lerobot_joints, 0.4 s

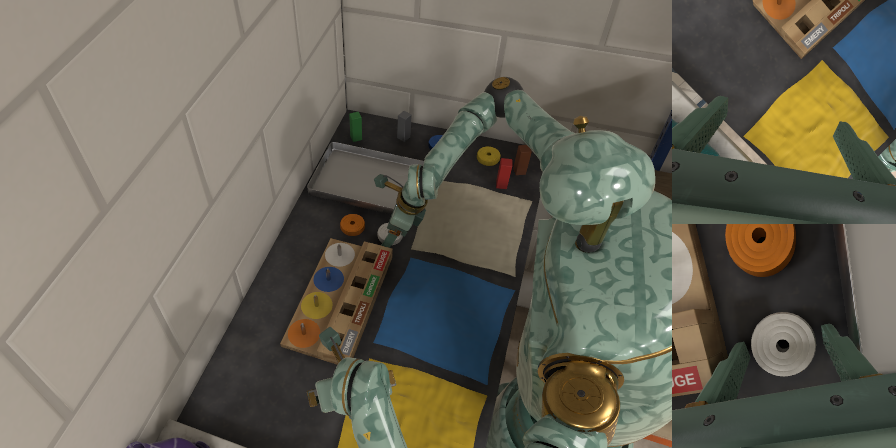R joints 98 61 -102 125 84 -85 100, 489 -258 817, 33 -1 -94, -7 -100 -1, 76. L joints 93 70 -58 123 134 -102 25, 460 251 1009, 22 -37 -90, -87 -50 -1, 110. Torso joints 223. Base. Camera 310 679 1987, 21 -61 -77, -96 -26 -5
{"right_j1.pos": 98.1, "right_j2.pos": 60.8, "right_j3.pos": -101.8, "right_j4.pos": 125.2, "right_j5.pos": 83.9, "right_j6.pos": -85.2, "right_j7.pos": 99.6, "right_grip.pos": 69, "left_j1.pos": 92.8, "left_j2.pos": 70.5, "left_j3.pos": -58.0, "left_j4.pos": 123.3, "left_j5.pos": 133.8, "left_j6.pos": -102.1, "left_j7.pos": 25.4, "left_grip.pos": 100, "t1.pos": 222.9, "forward.pos": 0.0, "left.pos": 0.0, "turn_left.pos": 0.0}

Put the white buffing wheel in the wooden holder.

{"right_j1.pos": 98.2, "right_j2.pos": 60.7, "right_j3.pos": -101.8, "right_j4.pos": 125.2, "right_j5.pos": 84.2, "right_j6.pos": -85.3, "right_j7.pos": 99.6, "right_grip.pos": 63, "left_j1.pos": 92.8, "left_j2.pos": 70.5, "left_j3.pos": -58.0, "left_j4.pos": 123.3, "left_j5.pos": 133.8, "left_j6.pos": -102.1, "left_j7.pos": 25.4, "left_grip.pos": 100, "t1.pos": 222.9, "forward.pos": 0.0, "left.pos": 0.0, "turn_left.pos": 0.0}
